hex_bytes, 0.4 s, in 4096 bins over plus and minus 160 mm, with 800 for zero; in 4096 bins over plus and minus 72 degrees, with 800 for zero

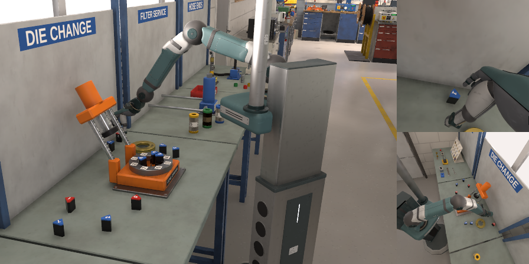R -357 663 1713, -19 96 -23, -78 0 62, 54, tips 15 -1 125, 15 94 126, 6 43 74. Base. Camera 754, 1 35 94, 100 -3 0

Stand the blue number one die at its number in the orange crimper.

82E8608198766385B48627FD8698027FF7967FE800800800800800800
